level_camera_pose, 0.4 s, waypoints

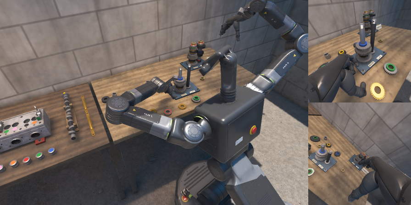R 415 460 1058, 0 100 0, -58 0 82, 96, tips 15 -12 123, 21 106 124, 4 106 125, -13 107 122, -28 104 102. L 93 767 919, 50 87 3, 6 0 -100, 36, tips 15 -13 114, 15 -83 118, 6 -44 74, -10 -40 66, -21 -39 59. Base. Camera 842, -3 67 74, 100 5 0
R604615514500600500442500582096t500500500i500500500m500500500r500500500l500500500 L523692480550587503506500400036t500500500i500500500m500500500r500500500l500500500 B500500500

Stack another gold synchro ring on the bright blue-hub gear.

R604615515500600500442500582096 L535702468549586490481500402024t501492500i501508496m500500496r500500496l501500497
